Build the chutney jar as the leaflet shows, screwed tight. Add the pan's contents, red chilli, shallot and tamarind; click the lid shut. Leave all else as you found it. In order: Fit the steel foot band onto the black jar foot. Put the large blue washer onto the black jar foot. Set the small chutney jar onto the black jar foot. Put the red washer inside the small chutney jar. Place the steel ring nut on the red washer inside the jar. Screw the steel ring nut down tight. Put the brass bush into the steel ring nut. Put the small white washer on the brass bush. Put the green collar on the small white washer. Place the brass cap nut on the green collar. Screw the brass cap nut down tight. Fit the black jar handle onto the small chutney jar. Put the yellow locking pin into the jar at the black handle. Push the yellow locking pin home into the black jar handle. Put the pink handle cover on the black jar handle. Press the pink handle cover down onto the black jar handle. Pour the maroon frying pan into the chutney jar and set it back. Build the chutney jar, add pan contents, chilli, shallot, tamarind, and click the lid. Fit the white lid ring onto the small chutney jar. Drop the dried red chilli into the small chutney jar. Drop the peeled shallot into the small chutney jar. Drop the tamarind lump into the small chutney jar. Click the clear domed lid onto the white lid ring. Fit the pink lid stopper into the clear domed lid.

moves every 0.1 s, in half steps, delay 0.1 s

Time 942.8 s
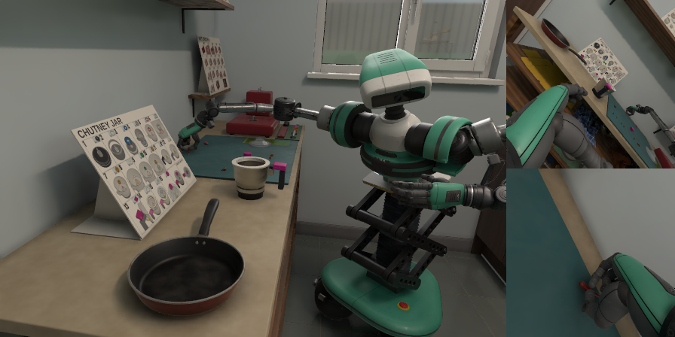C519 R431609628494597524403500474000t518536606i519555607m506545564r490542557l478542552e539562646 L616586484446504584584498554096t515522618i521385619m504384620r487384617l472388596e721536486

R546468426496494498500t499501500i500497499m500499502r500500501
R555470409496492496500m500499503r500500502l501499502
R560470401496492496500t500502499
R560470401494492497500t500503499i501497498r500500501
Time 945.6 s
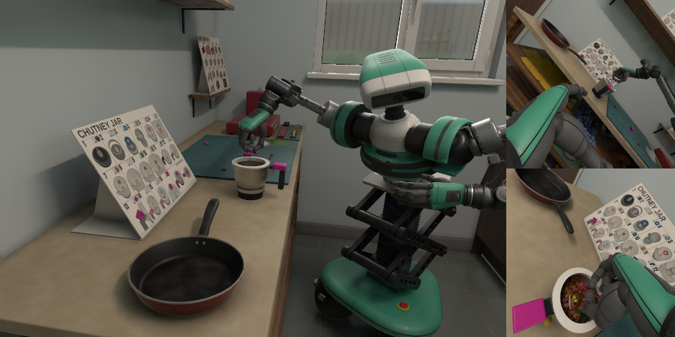C519 R502577510500600500418500443000t517536607i519554608m507544568r490542560l479540554e537540608 L616586484446504584584498554096t515522618i521385619m504384620r487384617l472388596e721536486

R500500500
R500514502
R502528502
R502534502
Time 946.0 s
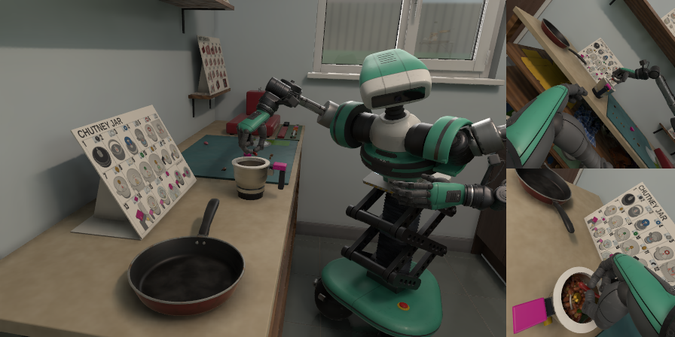C519 R502579510500600500418500443000t517536607i519554608m507544568r490542560l479540554e537540608 L616586484446504584584498554096t515522618i521385619m504384620r487384617l472388596e721536486

R502530500
R500528500
R500526500
R500516502
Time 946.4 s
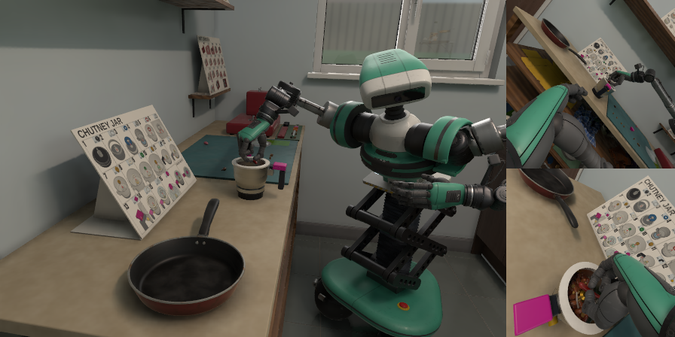C519 R502585510500600500418500443000t517536607i519554608m507544568r490542560l479540554e536542609 L616586484446504584584498554096t515522618i521385619m504384620r487384617l472388596e721536486

hold
R500500500
hold
hold
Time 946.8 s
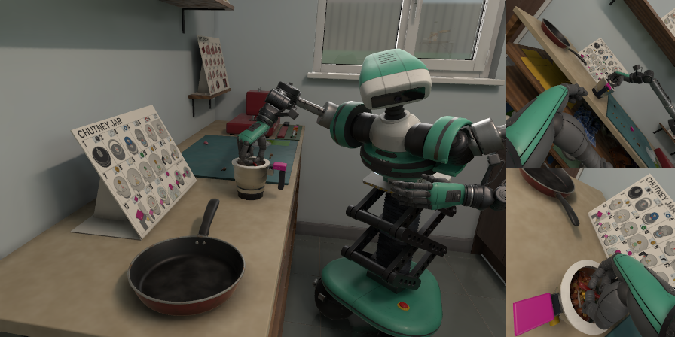C519 R502587510500600500418500443000t517536607i519554608m507544568r490542560l479540554e536543609 L616586484446504584584498554096t515522618i521385619m504384620r487384617l472388596e721536486

hold
hold
hold
hold
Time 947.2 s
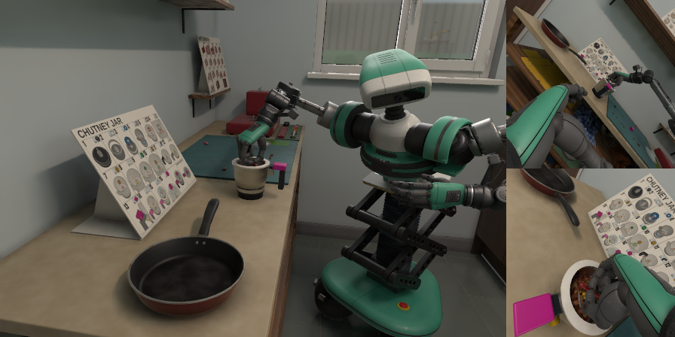C519 R502587510500600500418500443000t517536607i519554608m507544568r490542560l479540554e536543609 L616586484446504584584498554096t515522618i521385619m504384620r487384617l472388596e721536486

hold
hold
hold
hold
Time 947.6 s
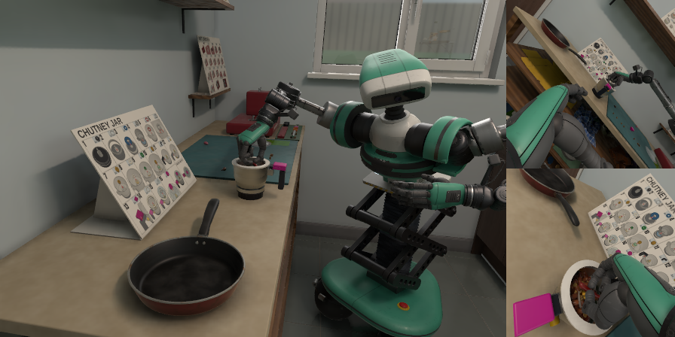C519 R502587510500600500418500443000t517536607i519554608m507544568r490542560l479540554e536543609 L616586484446504584584498554096t515522618i521385619m504384620r487384617l472388596e721536486

hold
hold
hold
hold
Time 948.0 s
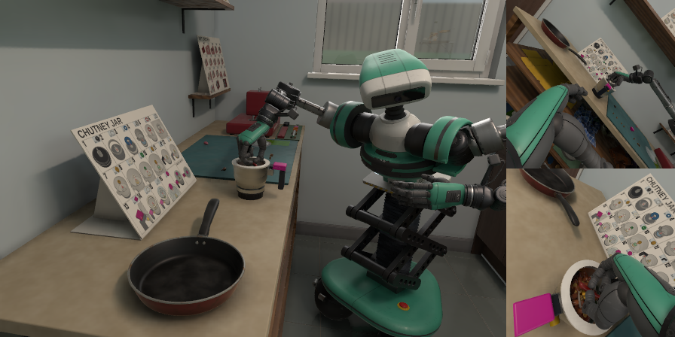C519 R502587510500600500418500443000t517536607i519554608m507544568r490542560l479540554e536543609 L616586484446504584584498554096t515522618i521385619m504384620r487384617l472388596e721536486

hold
hold
hold
hold
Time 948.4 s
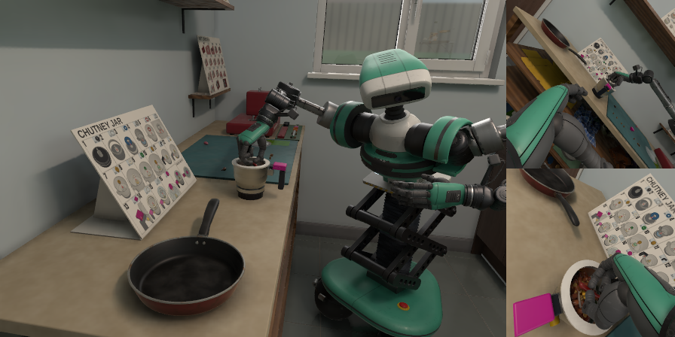C519 R502587510500600500418500443000t517536607i519554608m507544568r490542560l479540554e536543609 L616586484446504584584498554096t515522618i521385619m504384620r487384617l472388596e721536486

hold
hold
hold
hold
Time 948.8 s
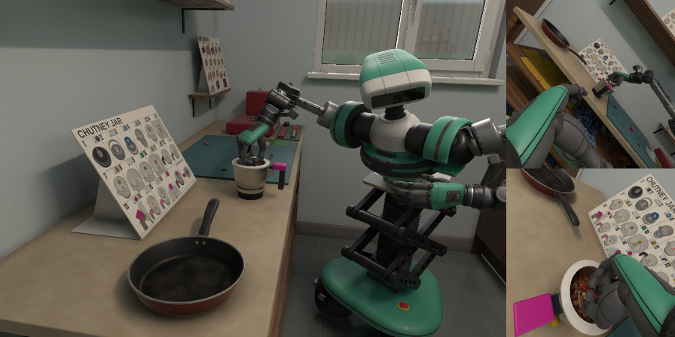C519 R502587510500600500418500443000t517536607i519554608m507544568r490542560l479540554e536543609 L616586484446504584584498554096t515522618i521385619m504384620r487384617l472388596e721536486

hold
hold
hold
hold
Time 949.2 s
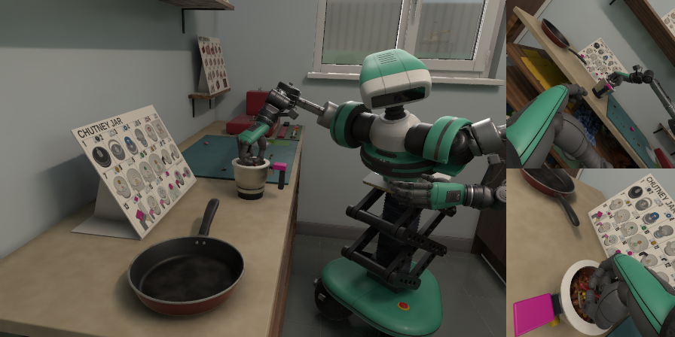C519 R502587510500600500418500443000t517536607i519554608m507544568r490542560l479540554e536543609 L616586484446504584584498554096t515522618i521385619m504384620r487384617l472388596e721536486

hold
hold
hold
hold
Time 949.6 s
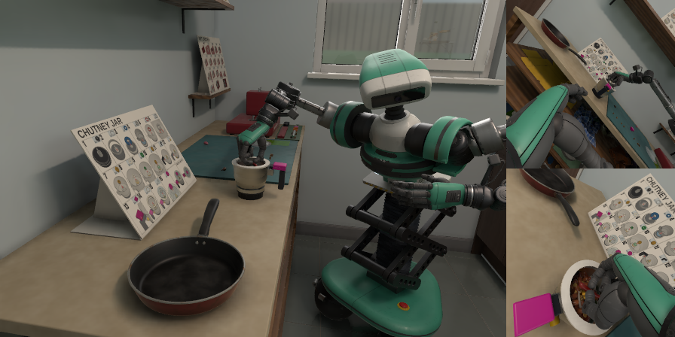C519 R502587510500600500418500443000t517536607i519554608m507544568r490542560l479540554e536543609 L616586484446504584584498554096t515522618i521385619m504384620r487384617l472388596e721536486

hold
hold
hold
hold
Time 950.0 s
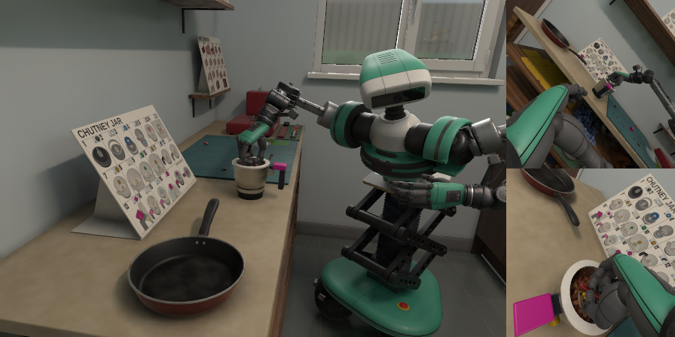C519 R502587510500600500418500443000t517536607i519554608m507544568r490542560l479540554e536543609 L616586484446504584584498554096t515522618i521385619m504384620r487384617l472388596e721536486

hold
hold
hold
hold
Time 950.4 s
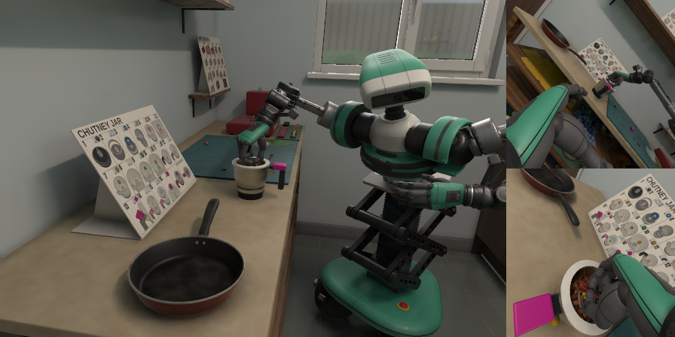C519 R502587510500600500418500443000t517536607i519554608m507544568r490542560l479540554e536543609 L616586484446504584584498554096t515522618i521385619m504384620r487384617l472388596e721536486

hold
Rt501502499i501498499r500500501
Rt500501500i500499500r500500501
Rt500499500i500501500r500500499
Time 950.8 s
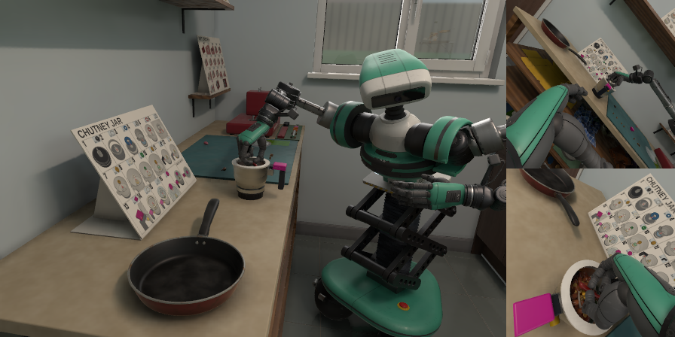C519 R502587510500600500418500443000t517536607i519554608m507544568r490542560l479540555e536543609 L616586484446504584584498554096t515522618i521385619m504384620r487384617l472388596e721536486

Rr500500499
Rt500497500i500502500
Rt500497500i499506500m500500502r500500502l500500502
Rt500499500m500499503r500499504
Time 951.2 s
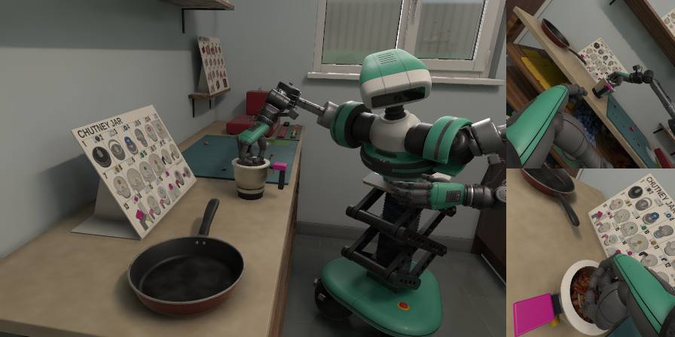C519 R502587510500600500418500443001t517534607i519555608m506544568r490542560l479540555e536543609 L616586484446504584584498554096t515522618i521385619m504384620r487384617l472388596e721536486

Rm500500505r500499505
Rm500499503r500499503l500500502
Rm500500502r500500502
R500496500m500500502l500500502
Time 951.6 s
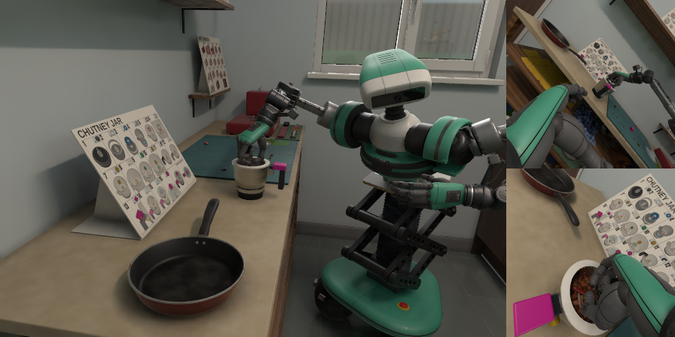C519 R502587510500600500418500443003t517534607i518561608m507543573r490540565l479540557e536543609 L616586484446504584584498554096t515522618i521385619m504384620r487384617l472388596e721536486

R500482500r500500501
R500466502
R500456502l500499501
R502454502e503490492
